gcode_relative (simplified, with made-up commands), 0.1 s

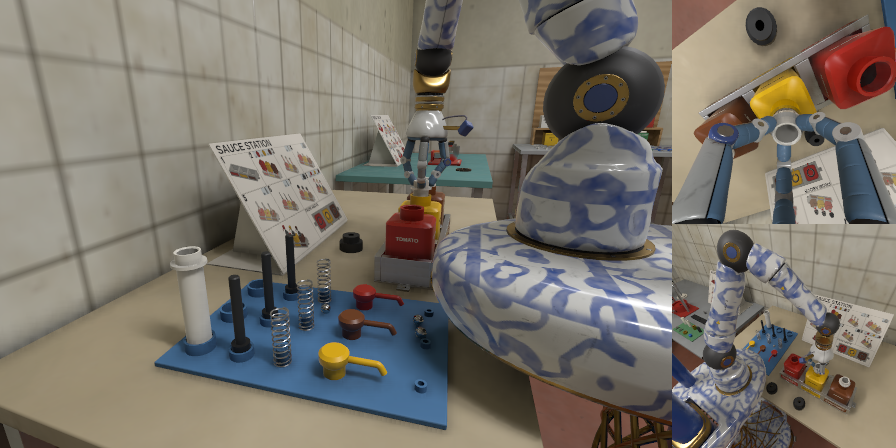R 294 -292 173, 3 2 -100, 84 54 3, 27, tips 0 -18 146, 20 12 146, -20 11 146. Base. Camera 186 525 314, 35 -89 -29, -93 -36 -2

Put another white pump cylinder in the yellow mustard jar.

G91 G1 X-0.2 Y-0.1 Z-3.6 A0.0 B0.0 C0.0 S12.3
